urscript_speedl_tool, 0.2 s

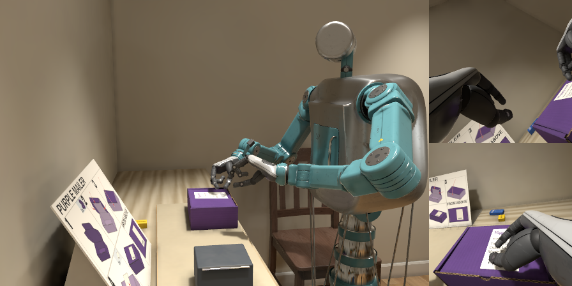R 23 339 1265, -4 62 -79, -100 0 5, 5, tips 15 33 124, 15 61 125, 6 44 74. L 59 276 1095, -79 58 20, 52 81 -27, 5, tips 15 -32 124, 15 -61 125, 7 -43 74. Base. Camera 456, 0 15 99, 100 0 0

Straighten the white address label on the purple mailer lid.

speedl(in_tool([0.002, 0.000, -0.002, 0.00, 0.00, 0.00]), a=5) # right
rq_move(242) # right
set_thumb([0.001, 0.001, 0.006]) # right
set_index([0.000, 0.000, 0.000]) # right
set_middle([0.000, 0.000, 0.000]) # right
speedl(in_tool([0.000, 0.000, 0.000, 0.00, 0.00, 0.00]), a=5) # left
rq_move(242) # left
set_thumb([0.000, 0.000, 0.000]) # left
set_index([0.000, 0.000, 0.000]) # left
set_middle([0.000, 0.000, 0.000]) # left
set_base([0.000, 0.000, 0.00])
